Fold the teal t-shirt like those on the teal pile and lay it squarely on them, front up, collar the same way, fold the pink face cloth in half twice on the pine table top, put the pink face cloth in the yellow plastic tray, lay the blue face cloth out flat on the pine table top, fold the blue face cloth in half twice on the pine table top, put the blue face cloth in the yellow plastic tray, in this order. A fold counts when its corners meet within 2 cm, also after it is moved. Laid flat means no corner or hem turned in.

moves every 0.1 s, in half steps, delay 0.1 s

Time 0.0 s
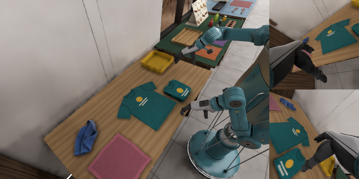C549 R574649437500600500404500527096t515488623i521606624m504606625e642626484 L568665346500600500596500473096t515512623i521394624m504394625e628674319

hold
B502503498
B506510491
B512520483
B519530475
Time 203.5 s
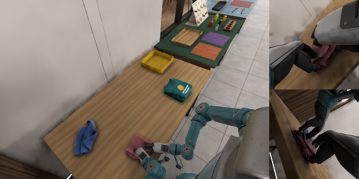C549 R509722324445575537420440500046t515516624i521577625m504577626e598692367 L495724311495599510565511425034t515476624i521428625m504426625e483680221

L495494504499502498500t500499500
L492486506498504497500
L490482507496504495500m500501500e488478507
L492482506496504495500i500501500
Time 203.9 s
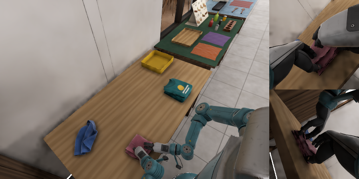C549 R509722324445575537420440500046t515516624i521577625m504577625e598692367 L494722312496599509563510423034t515476624i521428626m504427625e482678221

L493482508496506495500t500504500i500499500
L493484508496504495500t500509500i500494500m500494500
L495488504498502497500
hold
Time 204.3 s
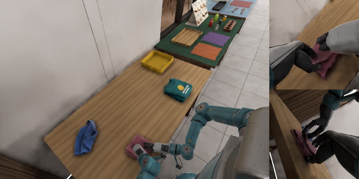C549 R509722324445575537420440500046t515516624i521577625m504577625e598692367 L493718313500600507561505421038t515479624i521426626m504426625e480675222

hold
hold
hold
R502494499 L499500498500502497500t500496500i500504500m500503500
R502486496 L496500498502504496500t500494500i500506500m500505500
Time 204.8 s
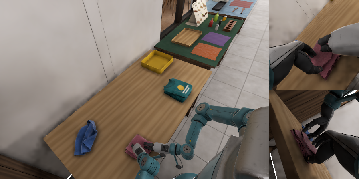C549 R509722324445575537420440500046t515516624i521577625m504577626e598692367 L493718314501600506561505421048t515484624i521422626m504421625e480674223

R502480496 L496498498502506496500t500494500i500506500m500505500
R504482495t500501500 L498498497502504496500t500495500i500506500m500505500
R502490496 Lt500496500m500505500
L499500498t500498500i500503499m500501500
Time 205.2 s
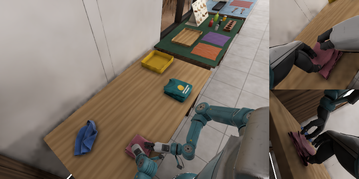C549 R510718323444575537420440500047t516515624i521577625m504577626e598692367 L492717313504600508558504419034t515477624i521430626m504428625e479673220

R500498500 Lt500492498i500506498m500503499
Lt500499500i501500500m500502500
R500500500t499503500i500497500m500497500 L500500500500502500500
R498500491495504504500t499508500i500492500m500491500 Li500497501
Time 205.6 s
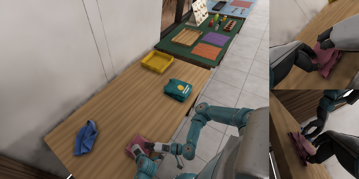C549 R510718323444575537420440500046t516516624i521577625m504577626e597692367 L492717313504600508558504419026t515473624i521433625m504431625e479673220

R496500485489506506500t500512500i500488500m500488500
R497502482488506507500t500511500i500488500m500487500e491512485 L499500498499500498500
R495502484489506506500t500511500i500495500m500494500e489512483
R495502484488506504500t500503500i500495500m500495500e494512482 L498500501499502498500
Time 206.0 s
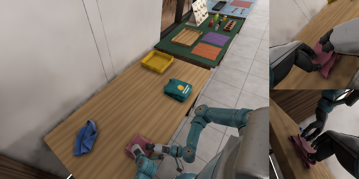C549 R509718320443575534423437508021t515528624i521564626m504564626e597694364 L492717313505600507558503418029t515475624i521431626m504431625e479673220

R496502485488506504500t500503500 L498500501
R495500486491506505500t500501499i500497499m500498499
R496502488492504503500t501507498i500495498m500497498
R497502490494502502500t500501500i500499500m500499500 L499500498
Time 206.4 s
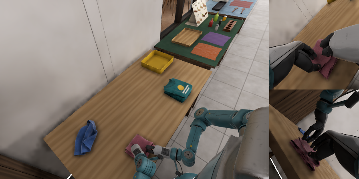C549 R508718317442575531425436516014t515532624i521561625m504561625e595697360 L492717313505600507557503418029t515475624i521431626m504431625e479673220

R497504492494502502500t500503499i500498500m500499500
R498504494t500506498i500496499m500498499
R499504496498502501500t499499501i500501501m500501501
R498506497i500503501m500502501 L500502500
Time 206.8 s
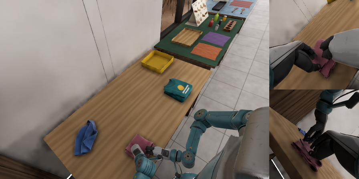C549 R507719315441576529426436519005t516537622i521557624m504558624e595698358 L492717313505600507557503418029t515475624i521431626m504431625e479673220

R498508497
R497510500 L500504500
R498512501 L500504500
R497514502 L500504500
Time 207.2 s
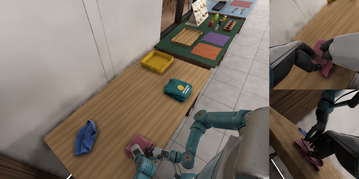C549 R507721315441576529426435520013t515533625i521561625m504561626e595699357 L492718313505600507557503418029t515475624i521431626m504431625e479673219

R496514501 L500504500
R497510500 L500504500
R500504500
Rt501500500
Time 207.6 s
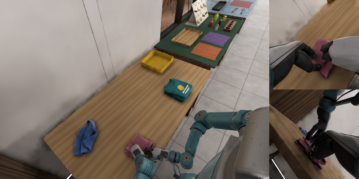C549 R506723315441576529426435520012t515533625i521561625m504561626e595699357 L492719313505600507557503418029t515475624i521431626m504431625e479673219

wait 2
L500506500
L500510500
Rt500499500 L500514500
L500514500
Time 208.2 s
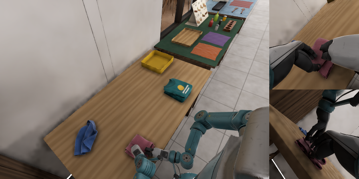C549 R506723315441576529426435520012t515534624i521561625m504561626e595699357 L492720313505600507557503418029t515475624i521431626m504431625e480674219

L500514500
L500512500
L500508500
hold
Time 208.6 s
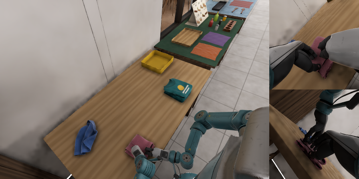C549 R506723315441576529426435520012t515533624i521561625m504561626e595699357 L492722313505600507557503418029t515475624i521431626m504431625e480675219

hold
Lt500497500i500503500m500502500
Rt501499500 Lt500495500i500506500m500505500
Lt500495500
Lt500495500i500506500m500505500
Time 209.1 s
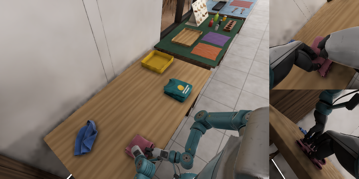C549 R506723315441576529426435520013t515533624i521561625m504561626e595699357 L492723313505600507557503418023t515472625i521435626m504434625e480675219

Rt500499500 Lt500495500i500506500m500505500
Lt500495500i500506500m500505500
Lt500494500i500507500m500505500
Lt500494500i500507500m500506500
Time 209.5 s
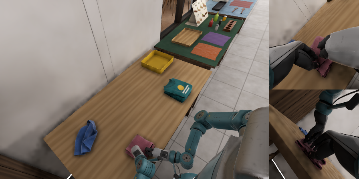C549 R506723315441576529426435520013t516532624i521561625m504561626e595699357 L492723313505600507557503418013t515468625i521441626m504439626e480675219

Lt500494499i500507499m500506499
Lt500493499i500508498m500506499
Rt499500500 Lt500493499i500507498m500506499
Lt499498499m500505500
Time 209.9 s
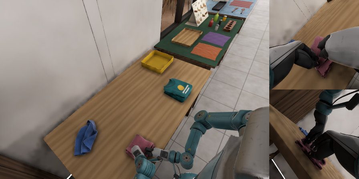C549 R506723315441576529426435520013t516532624i521561625m504561626e595699357 L492723313505600507557503418004t516464625i521447626m504445625e480675219

Rt499501500 Li499502500m500505500
Lm500506499
Lt500495499i499502499m500502499
Lt501485495i499509496m500504497
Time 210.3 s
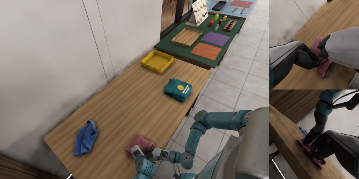C549 R506723315441576529426435520012t515533624i521561625m504561626e595699357 L492723313505600507557503418002t515465625i521448626m504449626e480675219

Lt502475491i499516493m501507496
Rt500500501 Lt503468486i498520490m501510494
L500502500
Li496519491
Rt501500500
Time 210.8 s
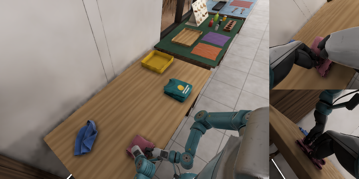C549 R506723315441576529426435520012t515533625i521561625m504561626e595699357 L492723313505600507557503418000t515463625i522450625m504449625e480675219

Lm501510495
hold
Rt500499500 L500500500
L499494498503502498500
Rt500499499 L498486497505502496500
L496484495506500495500
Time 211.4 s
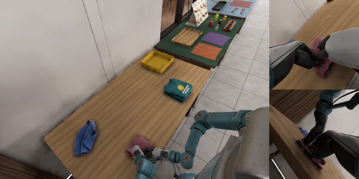C549 R506723315441576529426435520013t515533625i521561625m504561626e595699357 L492722313506600508557503418000t515463625i522450625m505449625e480675218

L498486497505500496500
L499492496505500496500
L501494494
L504494495503500498500
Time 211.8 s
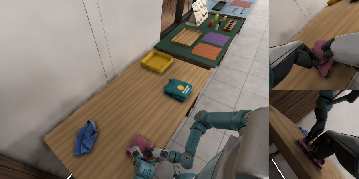C549 R506723315441576529426435520013t515533624i521561625m504561626e595699357 L491719312509599511556504418000t515460624i521453624m505449626e480674215

L505494496503502498500
L504498495
L505500494502502499500
hold
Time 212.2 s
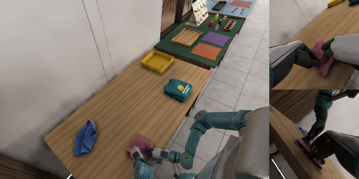C549 R506723315441576529426435520013t515533624i521561625m504561626e595699357 L492718311510599513556505417000t515460624i521453624m505449626e480673214

hold
hold
L503500498
L508500494
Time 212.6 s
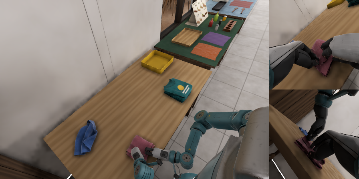C549 R506723315441576529426435520013t515533624i521561625m504561626e595699357 L493718310511598514555506417000t515460624i521453624m505449626e480673213

L510502493502500499500
L508502494
L507502492
L508502491
